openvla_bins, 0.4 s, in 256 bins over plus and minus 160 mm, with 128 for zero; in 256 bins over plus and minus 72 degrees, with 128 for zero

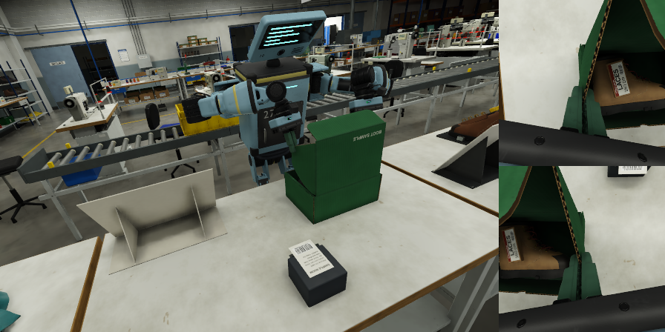R 160 -62 852, 31 94 13, -82 34 -47, 2. L 472 -143 942, 15 98 10, -99 15 -2, 3. Base. Camera 636, -12 -88 -46

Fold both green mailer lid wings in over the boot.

147 131 168 112 166 134 10 96 145 154 102 102 111 11 128 128 128
